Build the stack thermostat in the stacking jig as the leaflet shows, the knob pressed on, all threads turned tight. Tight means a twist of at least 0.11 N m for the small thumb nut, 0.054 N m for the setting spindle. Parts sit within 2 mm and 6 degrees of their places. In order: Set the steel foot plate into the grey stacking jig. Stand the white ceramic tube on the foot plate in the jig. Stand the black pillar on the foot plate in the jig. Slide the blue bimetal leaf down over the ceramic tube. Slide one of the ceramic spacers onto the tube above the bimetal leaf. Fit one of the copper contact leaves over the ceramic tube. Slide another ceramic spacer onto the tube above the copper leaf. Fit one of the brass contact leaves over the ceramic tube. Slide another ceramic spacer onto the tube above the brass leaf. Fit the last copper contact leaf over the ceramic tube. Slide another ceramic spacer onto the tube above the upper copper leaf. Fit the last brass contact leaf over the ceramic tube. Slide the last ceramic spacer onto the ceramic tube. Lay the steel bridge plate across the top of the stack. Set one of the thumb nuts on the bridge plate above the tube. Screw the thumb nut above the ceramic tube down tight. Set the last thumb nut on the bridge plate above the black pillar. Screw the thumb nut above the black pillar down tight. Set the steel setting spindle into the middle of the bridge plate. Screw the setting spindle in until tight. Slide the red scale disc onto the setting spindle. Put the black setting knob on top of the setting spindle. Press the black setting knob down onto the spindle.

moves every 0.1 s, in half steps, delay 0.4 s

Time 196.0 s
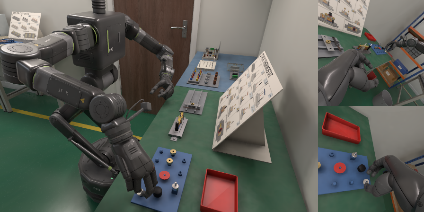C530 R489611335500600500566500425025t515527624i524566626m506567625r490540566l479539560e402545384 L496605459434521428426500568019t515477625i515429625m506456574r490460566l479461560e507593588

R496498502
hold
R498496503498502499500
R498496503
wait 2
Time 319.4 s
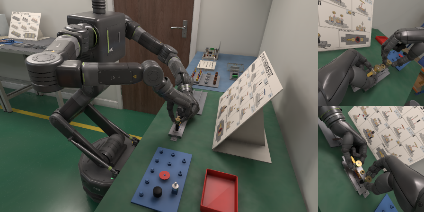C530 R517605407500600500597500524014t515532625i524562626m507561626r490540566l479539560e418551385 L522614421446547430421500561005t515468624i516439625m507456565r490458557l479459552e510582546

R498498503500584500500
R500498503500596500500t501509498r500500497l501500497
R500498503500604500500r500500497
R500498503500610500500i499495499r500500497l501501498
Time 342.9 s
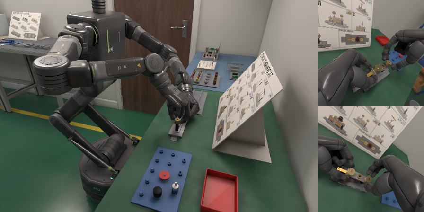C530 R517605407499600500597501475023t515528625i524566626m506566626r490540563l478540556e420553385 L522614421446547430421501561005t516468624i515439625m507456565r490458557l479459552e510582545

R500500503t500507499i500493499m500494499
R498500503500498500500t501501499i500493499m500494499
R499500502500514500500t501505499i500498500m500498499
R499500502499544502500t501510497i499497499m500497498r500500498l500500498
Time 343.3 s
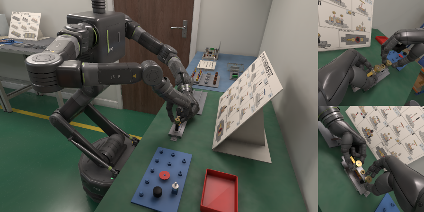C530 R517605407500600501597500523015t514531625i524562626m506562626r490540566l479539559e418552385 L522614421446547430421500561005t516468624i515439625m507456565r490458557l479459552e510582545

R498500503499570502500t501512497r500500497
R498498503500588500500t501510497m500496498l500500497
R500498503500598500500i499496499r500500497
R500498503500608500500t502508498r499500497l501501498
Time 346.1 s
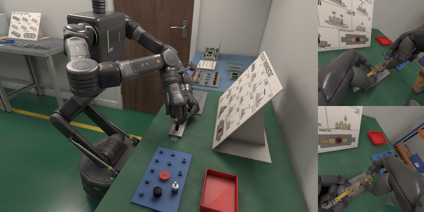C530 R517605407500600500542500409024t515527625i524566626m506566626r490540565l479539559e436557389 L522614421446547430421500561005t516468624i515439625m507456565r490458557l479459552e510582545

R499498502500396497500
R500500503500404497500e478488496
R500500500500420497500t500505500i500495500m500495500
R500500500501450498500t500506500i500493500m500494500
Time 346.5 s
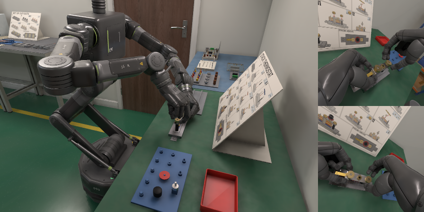C530 R517605407499600500593501462024t515527625i524566626m506566626r490540566l479539559e420552385 L522614421446547430421501561005t515468624i516439625m507456565r490458557l479459552e510582545

R499500502t500506500i500493500m500494500
Rt500500499i500493500m500494500
R499500502500510500500t500500499i500493499m500499499
R499500502500538500500t500507498i499497498m500498498
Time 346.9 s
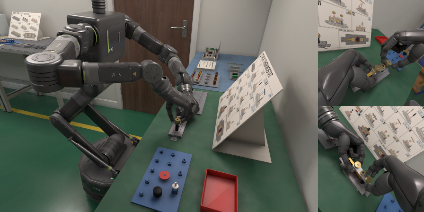C530 R517605407500600500599500515021t515528625i524565626m506565626r490540566l479539559e418551385 L522614421446547430421500561005t515468624i516439625m507456565r490458557l479459552e510582545

R498500503499566502500t501512497i499498498m500497498r500500497l500500498
R498498503499586502500t501509498i499499499m500497499l501500497
R500498503500596500500m500496499r500500497
R500498503501606498500t502508498i499496499m500495498r500500497l501501498
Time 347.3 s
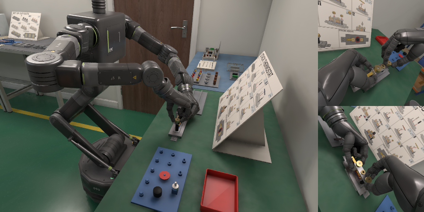C530 R517605407500600500597499523014t515529625i525557626m506559626r490540566l479539559e418551385 L522614421446547430421500561005t515468624i516439625m507456565r490458557l479459552e510582545

R500498503498612499500l500500498
R500498503498616499500r499500497l500500498
R500498503500618500500r499501498l500500498
R500498503500602500500t501505499i499498499m500497499r500500499
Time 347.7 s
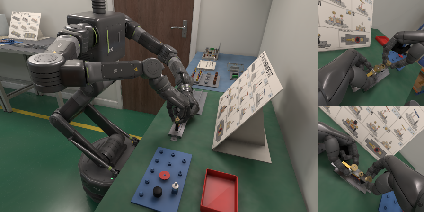C530 R517606407500600500594501465012t514532624i524558626m506561626r491540562l479539557e422553385 L522614421446547430421500561005t515468624i516439625m507456565r490458557l479459552e510582545

R499496504499562502500t500501500i500499500m500499500r501500501l500500501
R498494503499510502500t500499500i500501500m500501500e510494503
R498492503500450503500t501499500i500502500m500501500
R499492502502408501500t501498500i500503500m500502500
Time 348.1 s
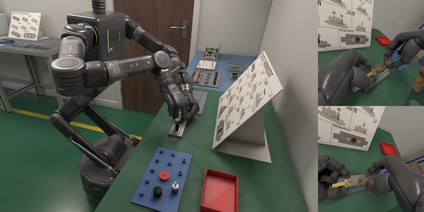C530 R517606407501600500545500411012t514532624i524558625m507560625r490541559l479540554e439557390 L522614421446547430421500561005t515468624i516439625m507456565r490458557l479459552e510582545

R499492502500386500500t500498500i500503500m500503500
R497494500500382500500t500497500i500503500m500504500
R498496503500384500500i500504500r500500501l500500501e421478483
R499498502501388498500t500499500i500504500r499500502l500500502 Lt501492498i500505499
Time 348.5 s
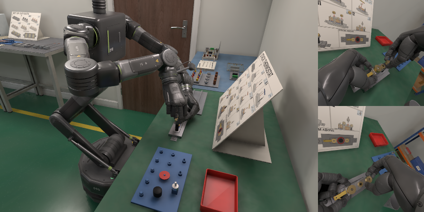C530 R517605407500600500547500412016t514530624i524560626m507562626r491540560l479540555e435556389 L522614421446547430421500561005t515468624i516439625m507456565r490458557l479459552e510582545

R500498503502398497500r499500503e460482494
R500500500501408496500t501500500i499501500m500500499r499500503l500500502
R502498501500428497500t501506500i499494500m500494499r500500504l501500503
R500500500501460498500
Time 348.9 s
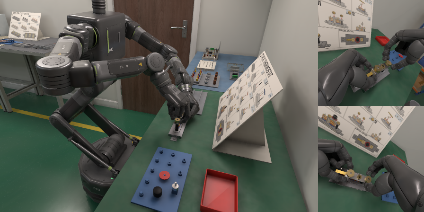C530 R517605407499600500595501468023t514528624i524564626m507566626r491540561l479540556e420552385 L522614421446547430421500561005t515468624i516439625m507456565r490458557l479459552e510582546

R500500503t500505500i500494500
Rt500499500i500494500m500495500
R498500503500518500500t500502499i500498499m499500500
R498500503499548502500t501507498i499498499m499499499r500500499l500500499
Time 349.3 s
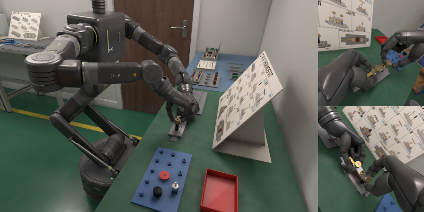C530 R517605407500600500598500522018t515530625i524563626m507563625r490540565l479539559e418551385 L522614421446547430421500561005t515468624i515439625m507456565r490458557l479459552e510582545

R498500503499574502500t501510498i499498499m500499499r500500497l500500497
R500498503498590499500t501506499
R500498503498598499500m500497499r500500497l500500497
R500498503500606500500t501506499i499496499r500500497
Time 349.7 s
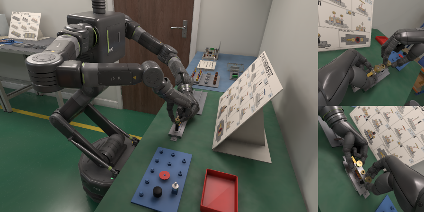C530 R517605407500600501598500518014t515531624i524559626m506560625r490540566l479540560e418551385 L522614421446547430421500561005t515468624i515439625m507456565r490458557l479459552e510582545

R500498503500614500500t502507498i499496498r500500497l500500498
R500498503500618500500r500500497l500501498e593518525
R500498503500618500500
R500498503500592500500t501503500i500498500m500499500r500500499
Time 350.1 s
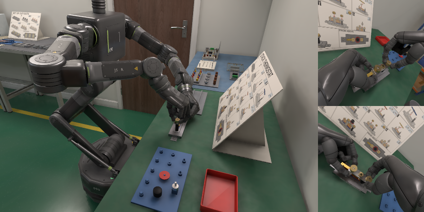C530 R517606407500600500592500460013t514533624i524560626m506561625r490540562l479540556e423553386 L522614421446547430421501561005t515468624i515439625m507456565r490458557l479459552e510582545

R499498502499550502500t500500501i500500501m500501500r500500502l500499501
R498498503499516502500t500499500i500501500
Rt500498500i500502500m500502500r500500501
Ri500503500m500502500
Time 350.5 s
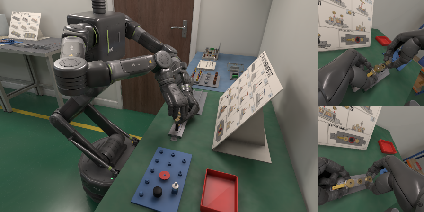C530 R517606407501600501540500408012t515533624i524559625m506561625r490540559l478541554e440557391 L522614421446547430421500561005t515468624i515439625m507456565r490458557l479459552e510582545

R499498502t500497500i500503500m500503500
Rt500497500i500503500
Ri500503500m500502500r500500502l500500502
Rt501499500r500500503
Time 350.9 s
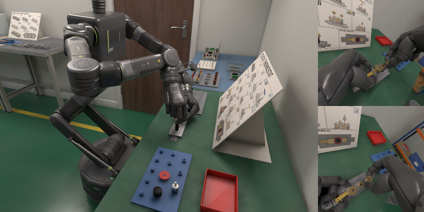C530 R517605407500600500527500404016t514531625i524561626m506562625r490540561l478539555e442557391 L522614421446547430421501561005t516468624i515439625m507456565r490458557l479459552e510582545

Rr500501503
Rr500500502l501500502
Rr500500502
Rl500500502
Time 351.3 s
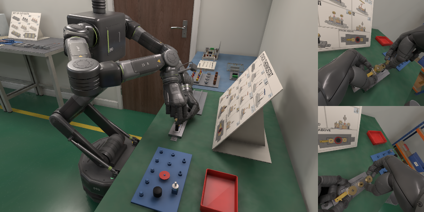C530 R517606407500600500527500404023t514528625i524565626m506565625r490540562l478539556e442557392 L522614421446547430421501561005t515468624i515439625m507456565r490458557l479459552e510582545

hold
Rl500500501
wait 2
R499494502500458500500
R499490502500414500500e423480469
R497490500500386500500e400474465
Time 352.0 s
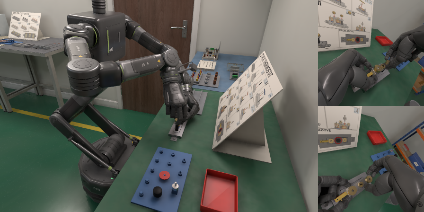C530 R517606407500600500527500404023t515528625i524566626m506566625r490540566l478539559e442557391 L522614421446547430421500561005t516468624i515439625m507456565r490458557l479459552e510582545

R496492502500382500500e404476473
R499496502501384498500e415482481
R500496503500388497500
R502498501500396497500e454482492
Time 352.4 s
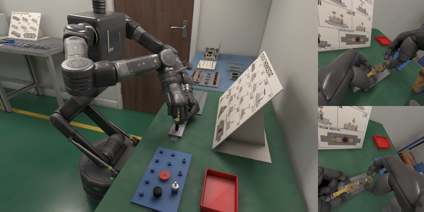C530 R517605407500600500558500419023t515528625i524566626m506566625r490540566l479539559e431555387 L522614421446547430421500561005t516468624i515439625m507456565r490458557l479459552e510582545

R500498500500404497500
R500498500501420498500t500506500i500494500m500496500
R499500502501452498500t500507500i500493500m500495500
R500500503t500507500i500493500m500495500
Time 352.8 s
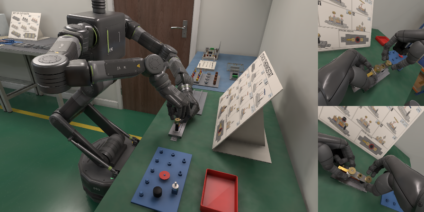C530 R517605407499600500596501471023t515528625i524566626m506566625r490540566l479539559e420552385 L522614421446547430421500561005t515468624i515439625m507456565r490458557l479459552e510582545

Rt500501499i500493499m500495500
R500498503500508500500t500504499i499497499m500499500
R499500502500538500500t501509497i499496498m500498498r500500499l500500499
R498500503500566500500t501512497r500500497l501500497
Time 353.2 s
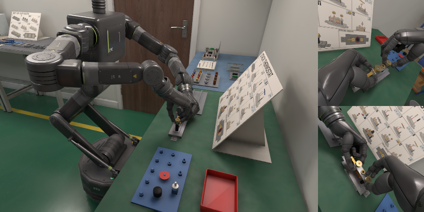C530 R517605407500600500597500523016t515531625i524561626m506563625r490540566l479539559e418551385 L522614421446547430421500561005t515468624i515439625m507456565r490458557l479459552e510582546

R498498503500586500500t502511497m500497499
R500498503500596500500i499495499r500500497l501500497
R500498503500606500500t502508498m500496499r500500497
R500498503498612499500l500500498
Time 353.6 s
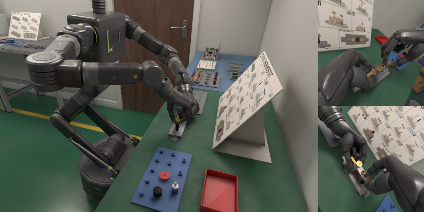C530 R517606407500600500600500510012t514532625i524559626m506561625r490540565l479539559e418551385 L522614421446547430421500561005t515468624i515439625m507456565r490458557l479459552e510582546

R500498503498616499500r499500497l500500498
R500498503500618500500
R499498502500602500500t501505499i499497499m500498499r500500499e588514532
R499496502499562502500t500501500i500499500m500499500r501500501l500500501
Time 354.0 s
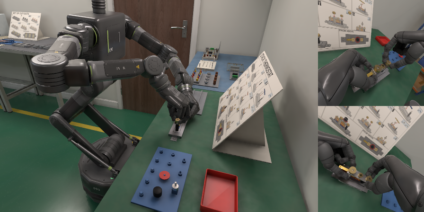C530 R517606407500600501586500449012t515533625i524559626m506561625r491540561l479539555e426553386 L522614421446547430421501561005t515468624i515439625m507456565r490458557l479459552e510582545

R499494502499508502500t500499500i500501500m500501500
R499494502499448502500t500499500i500502500m500502500r500500501
R497492500500408500500t500499500i500503500m500502500
R496492502500388500500t500498500i500503500m500503500
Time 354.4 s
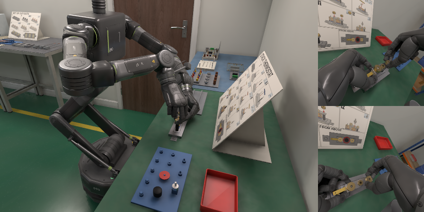C530 R517605407501600500538500407012t515533625i524559626m506561625r490540559l479539554e439556390 L522614421446547430421500561005t515468624i515439625m507456565r490458557l479459552e510582545

R498494503500384500500t500496500i500506500m500504500r500500502l500500502
R499496504500386500500i499504499m500502499e423480484
R500498503500392500500t501499499r500500502
R500498500501400498500r499500502l500500502
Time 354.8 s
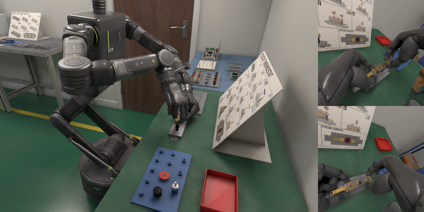C530 R517605407500600500563500422017t514531625i525562626m506563626r491540560l479540555e430554387 L522614421446547430421501561005t515468624i515439625m507456565r490458557l479459552e510582545

R500500500501408498500m500500501
R502500501502426497500t500505500i500495500m500496501r500500503l500500503
R500500503502456497500t500504500
Rt500504500i500495500m500494500
